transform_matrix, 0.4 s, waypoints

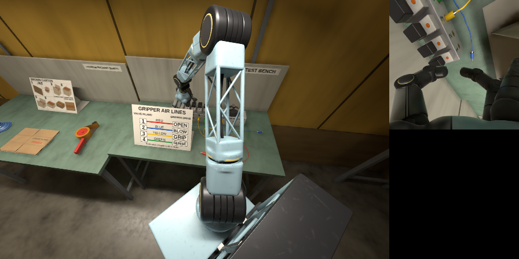R 722 -324 1005, 24 -18 -95, -23 94 -24, 25, tips 0 -25 158, 30 125 157, 0 23 160, -30 125 157. Base. Camera 1 155 1709, 52 -41 -75, -62 -78 0
matrix: -0.943 -0.230 0.238 0.722 -0.276 0.944 -0.182 -0.324 -0.183 -0.237 -0.954 1.005; gripper: 0.025; thumb: 0.000 -0.025 0.158; index: 0.030 0.125 0.157; middle: 0.000 0.023 0.160; ring: -0.030 0.125 0.157
base: 0.000 0.000 0.000

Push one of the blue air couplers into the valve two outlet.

matrix: -0.893 -0.449 0.015 0.749 -0.448 0.888 -0.102 -0.278 0.033 -0.098 -0.995 0.988; thumb: 0.000 -0.026 0.158; index: 0.030 0.124 0.157
